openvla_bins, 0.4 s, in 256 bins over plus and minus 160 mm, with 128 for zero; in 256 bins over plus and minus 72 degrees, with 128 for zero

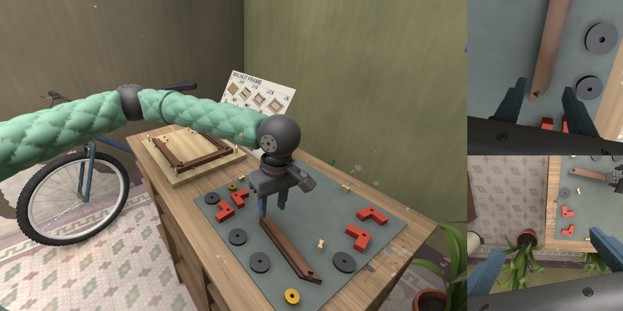R 320 -111 222, 3 84 54, -77 -33 55, 110. L 98 134 575, 2 84 54, -90 25 -35, 46. Base. Camera 519, -3 -84 -54

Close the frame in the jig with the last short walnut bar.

128 128 128 128 128 128 255 143 161 116 128 128 128 108 128 128 128
